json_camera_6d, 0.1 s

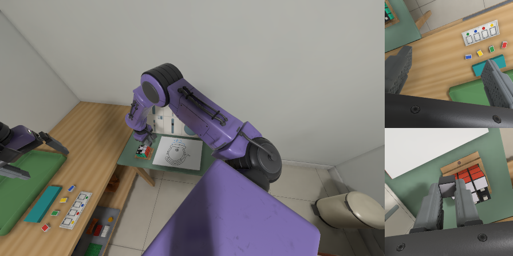R -264 86 771, 0 61 79, -38 73 -56, 20. L -456 104 397, 0 61 79, -64 61 -47, 94. Base. Head -50 52. Camera 1530, 0 -61 -79
{"right": {"position": [-0.264, 0.086, 0.771], "rotation": [0.923, 0.302, -0.238, -0.384, 0.731, -0.564], "gripper": 0.020}, "left": {"position": [-0.456, 0.104, 0.397], "rotation": [0.768, 0.507, -0.391, -0.640, 0.607, -0.470], "gripper": 0.094}, "base": [0.000, 0.000, 0.000], "head": [-0.876, 0.913]}

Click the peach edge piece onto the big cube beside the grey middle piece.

{"right": {"position": [-0.331, 0.093, 0.767], "rotation": [0.981, 0.155, -0.114, -0.193, 0.775, -0.602], "gripper": 0.000}, "left": {"position": [-0.456, 0.104, 0.397], "rotation": [0.768, 0.507, -0.391, -0.640, 0.608, -0.470], "gripper": 0.094}, "base": [0.000, 0.000, 0.000], "head": [-0.874, 0.914]}
